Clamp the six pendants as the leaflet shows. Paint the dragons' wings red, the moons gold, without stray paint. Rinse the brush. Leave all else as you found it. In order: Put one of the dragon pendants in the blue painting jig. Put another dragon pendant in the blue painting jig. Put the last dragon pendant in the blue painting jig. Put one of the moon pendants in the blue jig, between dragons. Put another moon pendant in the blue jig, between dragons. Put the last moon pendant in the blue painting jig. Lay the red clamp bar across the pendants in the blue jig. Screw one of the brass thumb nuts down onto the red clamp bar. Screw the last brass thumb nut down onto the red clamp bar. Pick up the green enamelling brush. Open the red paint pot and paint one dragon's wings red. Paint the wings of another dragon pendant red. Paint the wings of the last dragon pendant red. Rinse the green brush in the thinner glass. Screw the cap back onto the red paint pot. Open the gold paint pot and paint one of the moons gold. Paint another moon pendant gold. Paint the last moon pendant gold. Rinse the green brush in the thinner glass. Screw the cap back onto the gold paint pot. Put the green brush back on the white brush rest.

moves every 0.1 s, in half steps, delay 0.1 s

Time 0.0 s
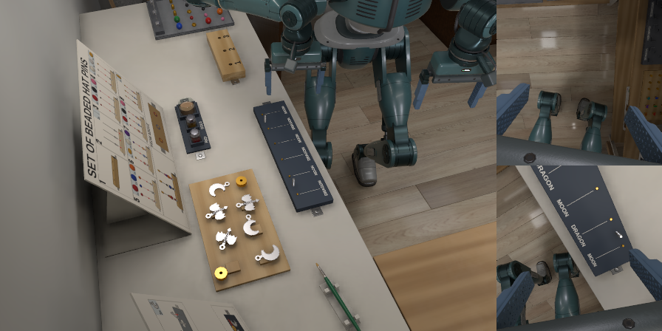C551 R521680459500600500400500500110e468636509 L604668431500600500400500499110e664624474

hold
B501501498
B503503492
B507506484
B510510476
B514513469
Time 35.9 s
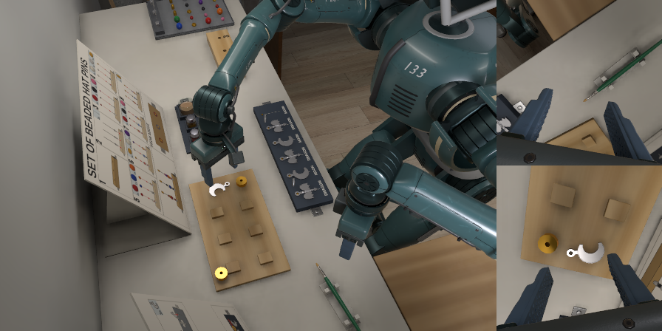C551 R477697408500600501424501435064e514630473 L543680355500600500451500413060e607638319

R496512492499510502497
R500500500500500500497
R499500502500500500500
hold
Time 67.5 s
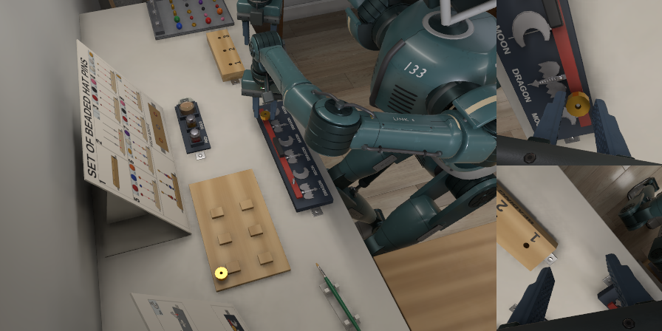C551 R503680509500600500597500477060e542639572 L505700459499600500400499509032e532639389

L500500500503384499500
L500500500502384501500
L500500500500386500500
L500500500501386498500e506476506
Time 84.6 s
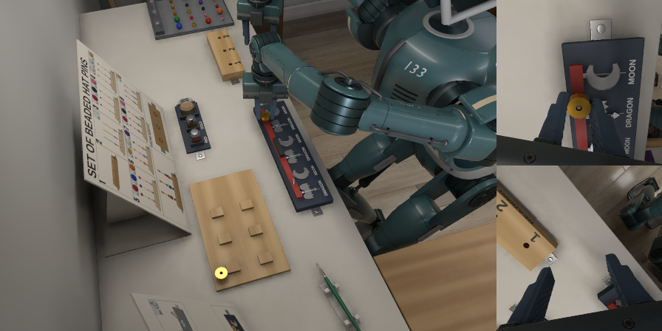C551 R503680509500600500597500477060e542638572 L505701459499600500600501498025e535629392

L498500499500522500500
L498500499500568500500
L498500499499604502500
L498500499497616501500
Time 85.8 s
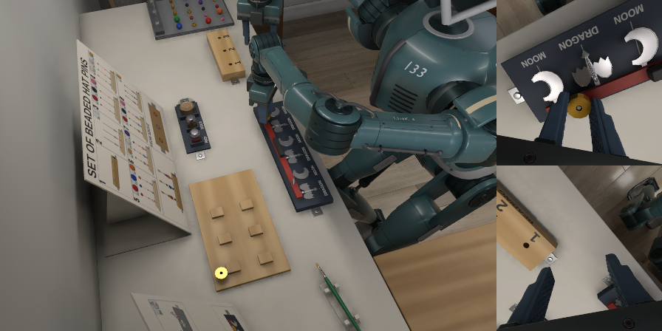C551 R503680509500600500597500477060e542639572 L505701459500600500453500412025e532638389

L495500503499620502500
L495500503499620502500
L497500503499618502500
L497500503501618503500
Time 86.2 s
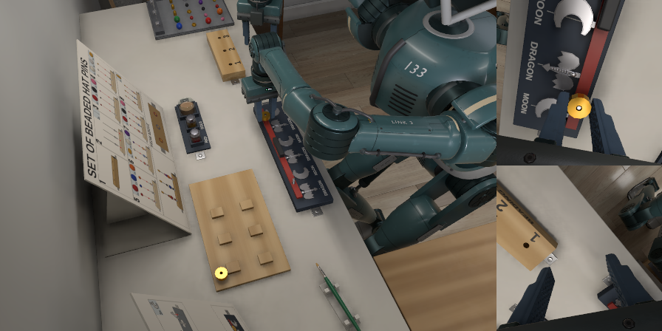C551 R503680509500600500597500477060e542639572 L505701458500600500402500479025e532641389

L497500503501620503500
L497500503499620502500
L497500503499620502500
L497500503499620502500
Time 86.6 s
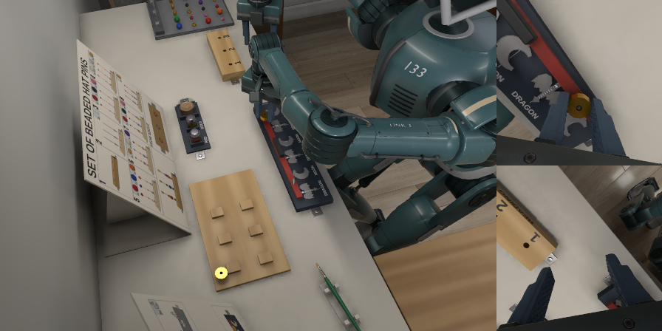C551 R503680509500600500597500477060e542639572 L505701458500600500420500560025e532644389

L499500504499620502500
L499500504499618502500
L499500502499620502500
L499500502499620502500
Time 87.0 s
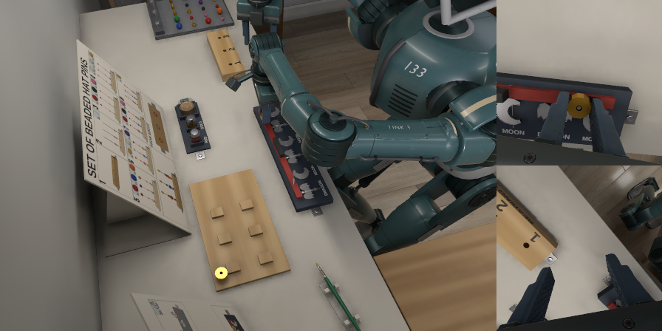C551 R503680509500600500597500477060e542639572 L505701459500600500494500600025e531645389

L499500502499618502500
L499500502499618502500
L497500501499598502500
L497500501499552502500
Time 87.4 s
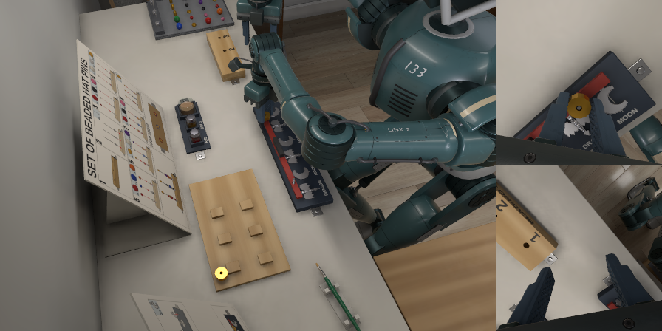C551 R503680509500600500597500477060e542639572 L505701459500600501571500570025e531647388

hold
hold
L500500500500500500500
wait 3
L500500500500500500510
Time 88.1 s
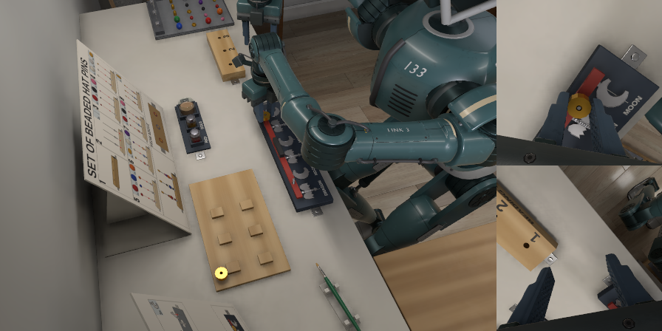C551 R503680510500600500597500477060e542639572 L505701459500600501580500559025e531647388

L500500500500500500507
hold
hold
L500500500500498500500
L498500499499464502500
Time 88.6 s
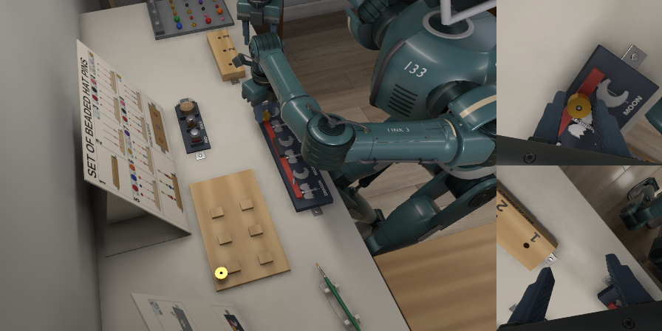C551 R503680510500600500597500477060e542639572 L505701459500600501580500559032e531647388

L498500499500418500500
L500500500500390500500
L500500500501384498500
L500500500503382499500
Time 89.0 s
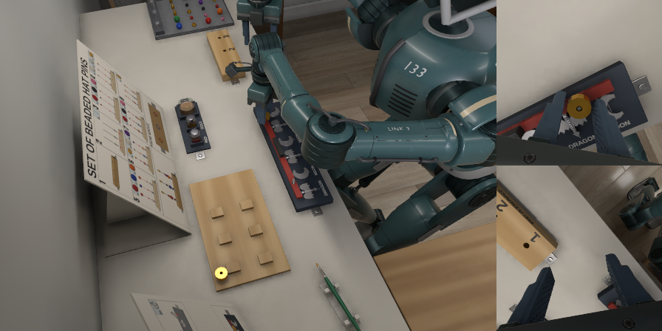C551 R503680510500600500597500477060e542639572 L505701459499600500533500594032e531647389

L500500500502380501500
L500500500500382500500
L499500502503382499500
L500500500503382499500
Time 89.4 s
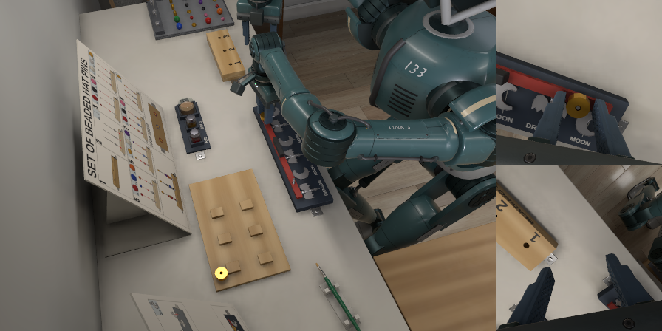C551 R503680510500600500597500477060e542638572 L505701459499600500450500586032e531645389

L501500498502382501500
L500500500500382500500
L500500500503382499500
L500500500503382499500e502484501
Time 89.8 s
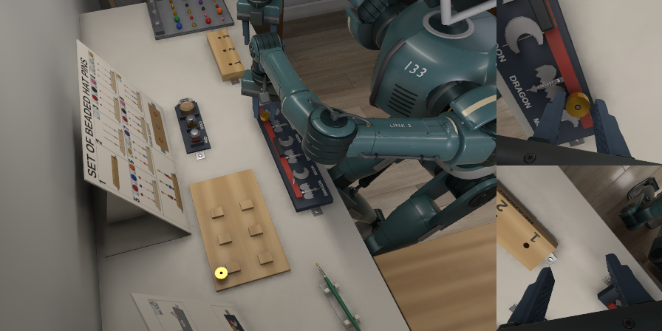C551 R503680510500600500597500477060e542638572 L505701459499600500402499517032e532644389

L500500500502382501500
L499500502500382500500
L502500501501382498500
L500500500503382499500
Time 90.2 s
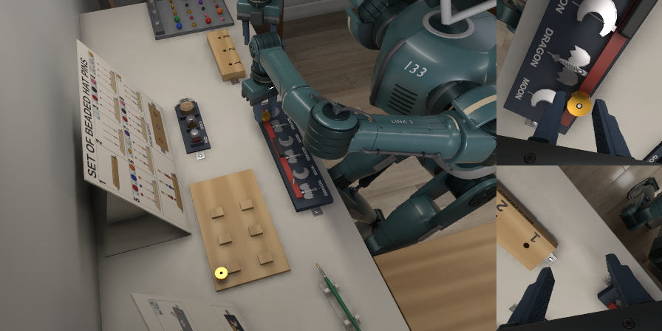C551 R503680510500600500597500477060e542638572 L505701459499600500423500436032e532641389

L500500500502382501500
L500500500500382500500
L500500500501382498500
L500500500502382501500
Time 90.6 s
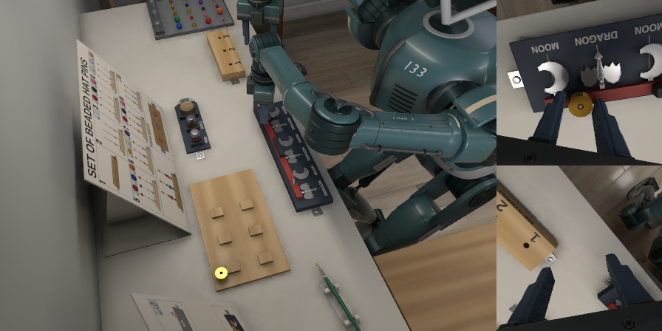C551 R503680510500600500597500477060e542638572 L505701459499600500498500400032e532639390

L500500500502382501500
L500500500503382499500
L500500500501382498500
L500498500500382500500e508472509
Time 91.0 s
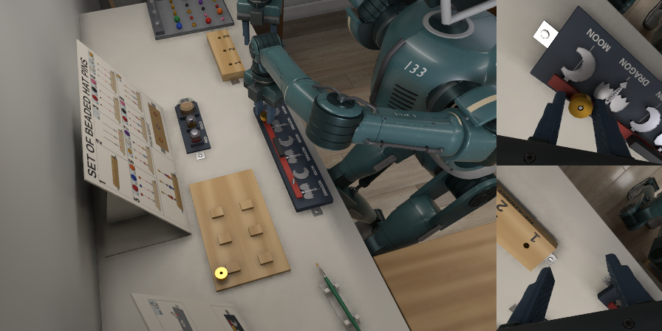C551 R503680510500600500597500477060e542638572 L505701459499600501575501434032e533636390

L500500500500384500500
L500500500502418501500
L500500500501462498500
hold
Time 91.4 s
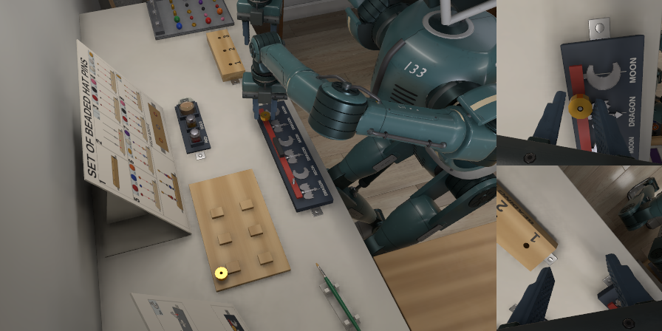C551 R503680510500600500597500477060e542639572 L505701459499600500600501496032e534631392

L500500500500500500500
hold
L500500500500502500486
hold
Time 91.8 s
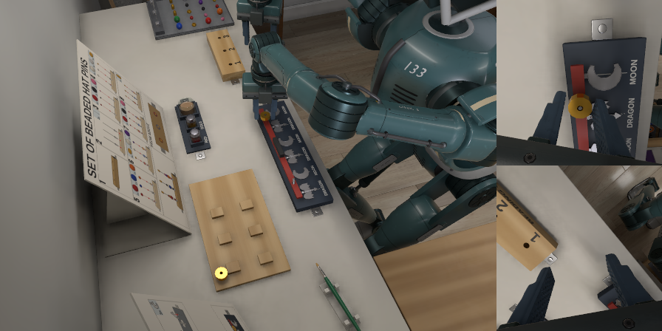C551 R503680509500600500597500477060e542639572 L505701459499600500600501498032e534631392

L500500500500500500500
hold
hold
L498500499499532502500
L498500499499574502504
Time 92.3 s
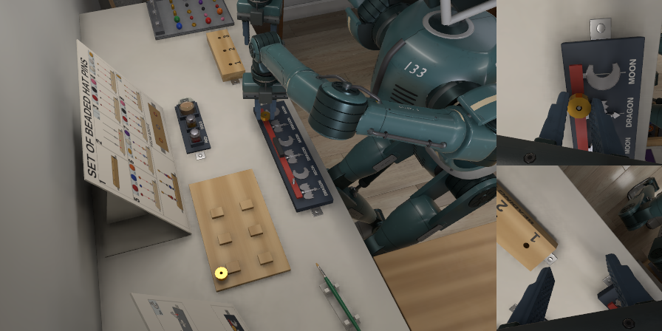C551 R503680510500600500597500477060e542639572 L505701459500600500600500497025e534631392

L498500499499600502500
L497500501499608502500
L496500501499608502500
L496500501499608502500
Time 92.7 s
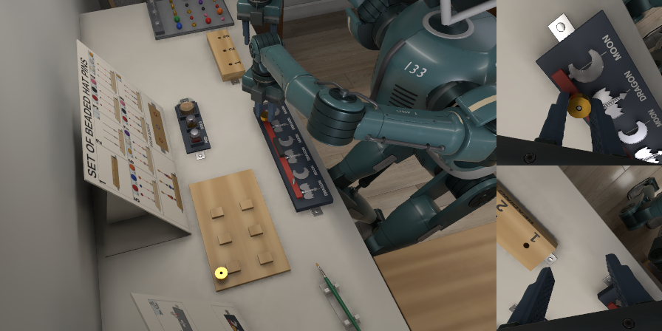C551 R503680509500600500597500477060e542639572 L505701459500600500578500438025e533634391

L496500501499608502500
L496500501499608502500
L496500501499608502500
L496500501499608504500
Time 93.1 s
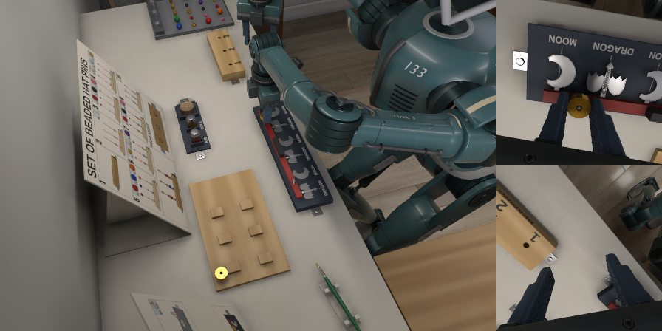C551 R503680509500600500597500477060e542639572 L505701459500600500511500401025e533638390

L495500503499610504500
L495500503499608502500
L495500503499608502500
L495500503499608502500
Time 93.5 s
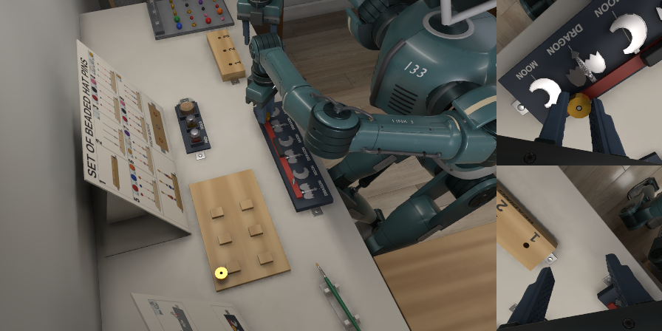C551 R503680509500600500597500477060e542639572 L505701459500600500436500423025e532641389

L495500503499610502500
L497500503499608504500
L497500503499592504500
L497500503499570502500
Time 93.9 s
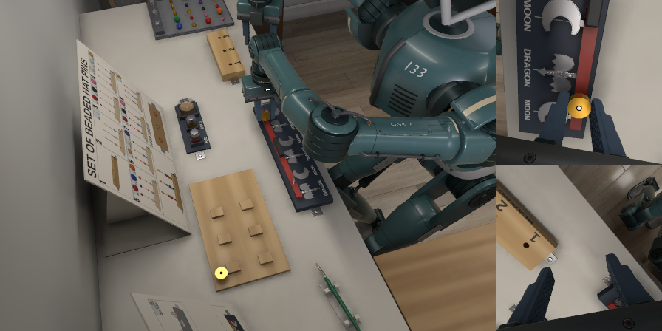C551 R503680509500600500597500477060e542639572 L505701458500600500400500491025e532643389

L497500503501558503500
L497500503501554503500
L497500503501552503500
L497500503501552503500
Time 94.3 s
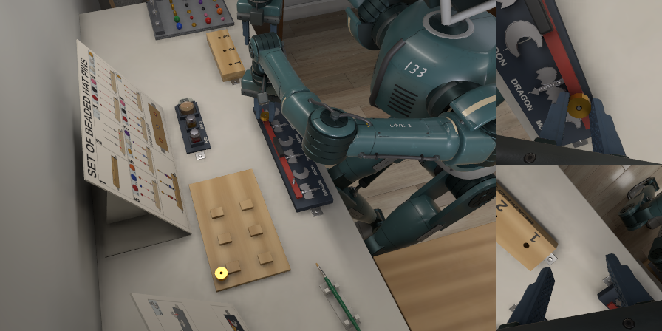C551 R503680509500600500597500477060e542639572 L505701458500600500407500536025e532644389

L497500503501554503500
L497500503501554503500
L497500503501554503500
L497500503501554503500
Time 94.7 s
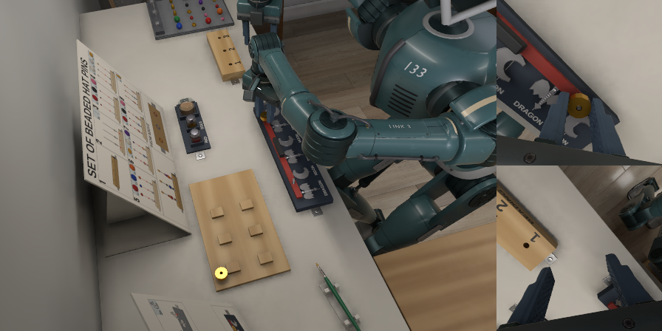C551 R503680509500600500597500477060e542639572 L505702459500600500427500568025e531645389

L499500504501554503500
L499500504501554503500
L499500502501540503500
hold
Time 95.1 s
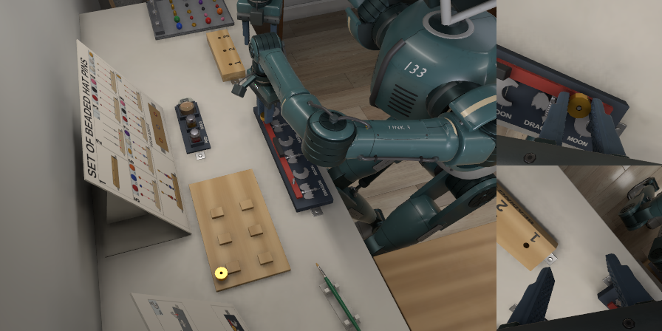C551 R503680509500600500597500477060e542639572 L505702459500600500457500590025e531645389

hold
L499500502500502500500
hold
hold
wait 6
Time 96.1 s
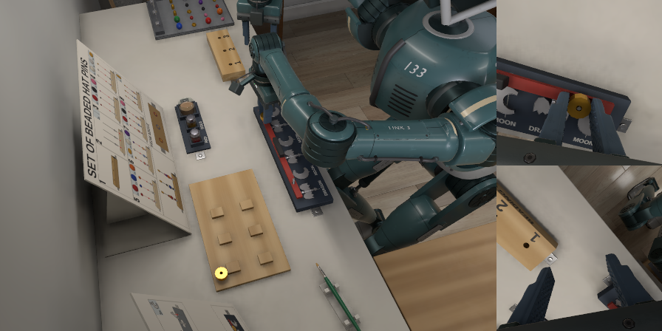C551 R503680509500600500597500477060e542639572 L505702459499600500465500594025e531646389

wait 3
L499500502500500500510
hold
hold
L500500500
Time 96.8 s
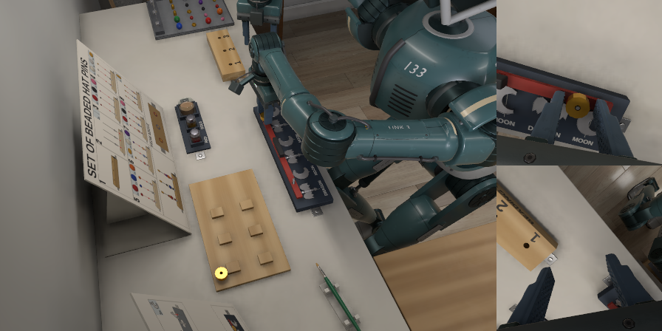C551 R503680510500600500597500477060e542639572 L505702459500600500465500594035e531646389

L497486495500496500500
L496454480500484500500
L490440457502466501500
L483462428502442501500
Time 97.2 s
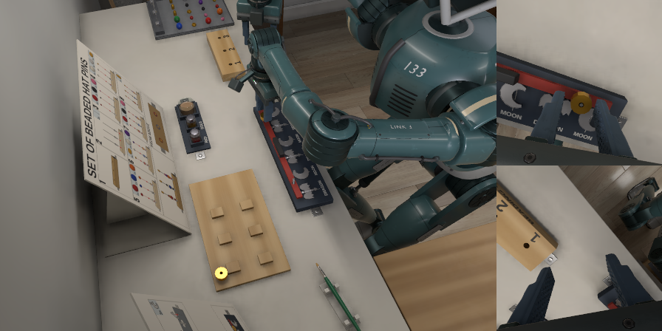C551 R503680510500600500597500477060e542639572 L504695456499600500457500590035e532643388

L475488404500422500500
L474500395501414498500
L476500396501414498500
L475502398500414500500
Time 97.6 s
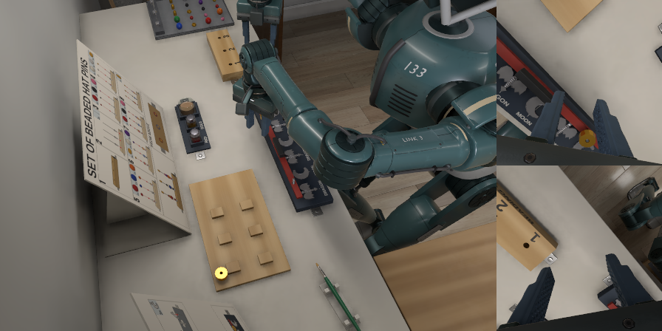C551 R503680510500600500597500477060e542639572 L499692436499600501416499554035e535641373

L473502397500414500500
L473500397500414500500e532492439
L473500397500414500500e532492445
L475500398500414500500e533498447
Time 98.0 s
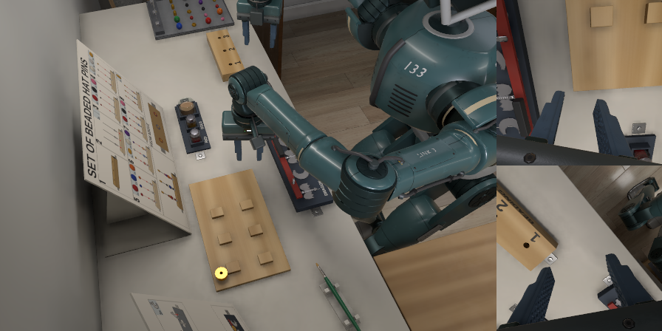C551 R503680509500600500597500477060e542639572 L494692415499600500400499493035e541640358

L476502396501414498500e531500453
L474502395500414500500
L473500397500414500500
L475500398500416500500
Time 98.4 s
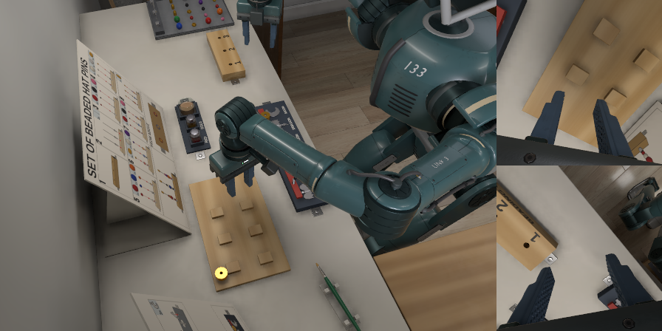C551 R503680509500600500597500477060e542638572 L489693393499600500424500435035e548640348

L475500398500416500500
L473502397500414500500
L473502397500414500500
L475502398500416500500
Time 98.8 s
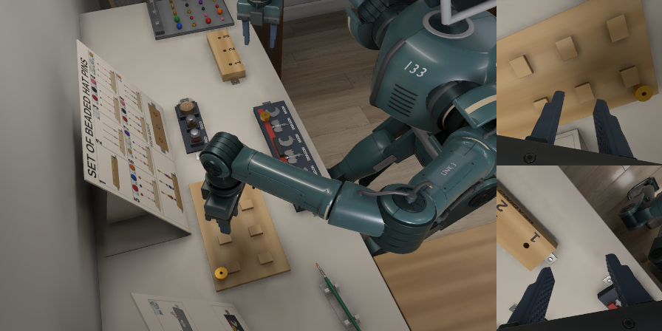C551 R503680510500600500597500477060e542638572 L483693371500600501477500403035e553641343

L479510407500424500500
L482530429500442500500
L489540455499462502500
L494526479497482501500
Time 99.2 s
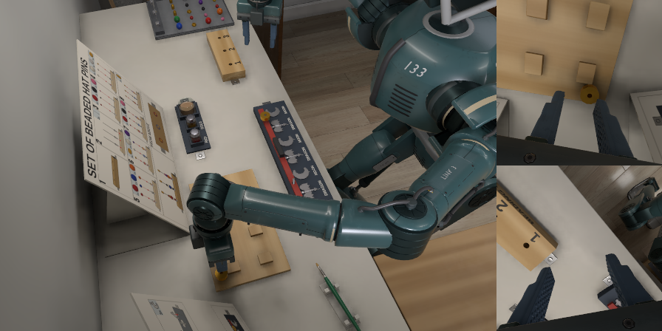C551 R503680509500600500597500477060e542638572 L479697353500600501526501404035e554643341

hold
hold
hold
L503526497502490501500
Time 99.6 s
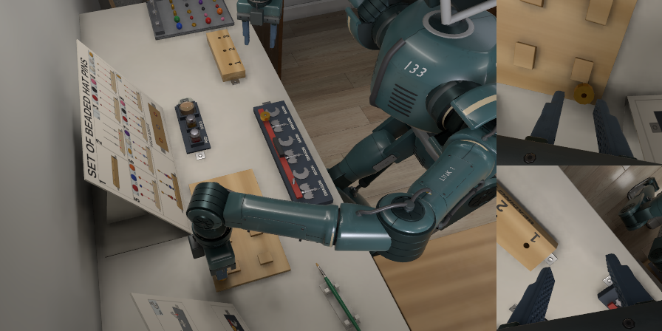C551 R503680510500600500597500477060e542638572 L479699352499600500531500405035e553644341

L504548493502482501500
L504540493501486498500
hold
hold
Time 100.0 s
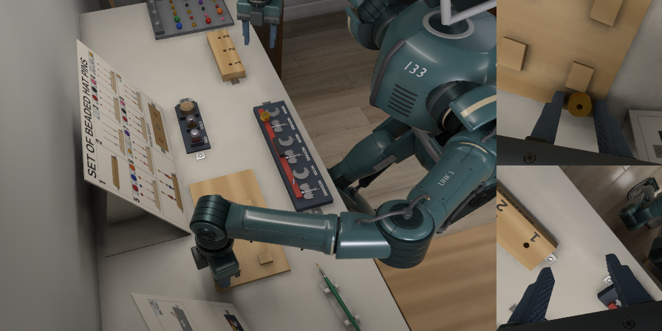C551 R503680509500600500597500477060e542638572 L480706351500600500539500408035e554647340

L500500500
L500500500500500500486
hold
hold
hold
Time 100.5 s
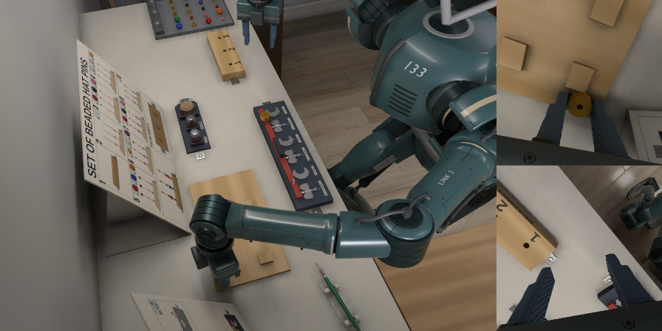C551 R503680510500600500597500477060e542638572 L480706351500600500539500408025e554647340

hold
hold
L502458501
L506420508500496500500e506458502
L525422535499482502500e515454492
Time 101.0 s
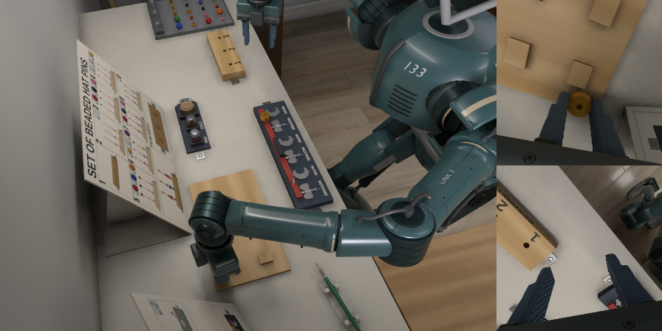C551 R503680509500600500597500477060e542638572 L480700351500600501540501408025e554646340

L544456562500470500500
L556484576500462500500
L558496583503458499500
L559500586503458499500
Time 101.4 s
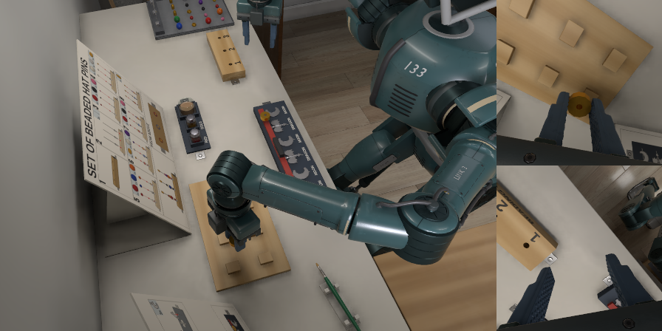C551 R503680509500600500597500477060e542638572 L489692364499600500559500419025e559639337

L561500586503458499500
L562500584501458498500
L561500586500458500500
L559500587502458501500e495480511
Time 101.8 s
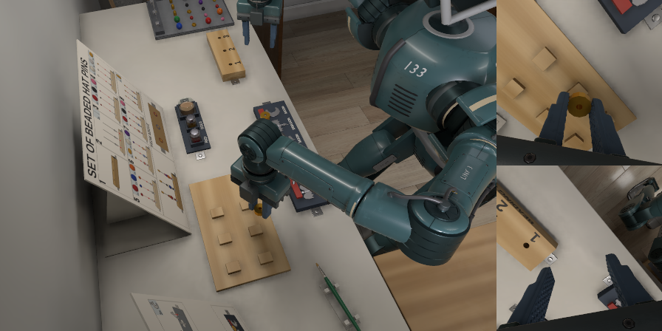C551 R503680509500600500597500477060e542638572 L502692382499600500581500441025e561637336

L559500586503458499500
L559500586503458499500
L558504583501458498500
L551512570501464498500
